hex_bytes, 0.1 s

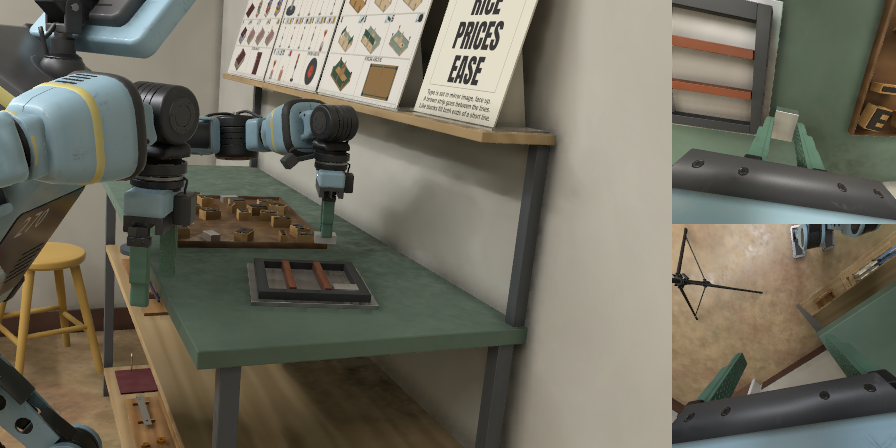R -202 292 904, 0 100 0, 5 0 100, 110. L 8 334 1449, 0 100 0, -8 0 100, 29. Base. Camera 410, 2 22 98, 100 -8 0

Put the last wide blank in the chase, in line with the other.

8008008008008008000007CD6FE82C8088027C4FFF800800800
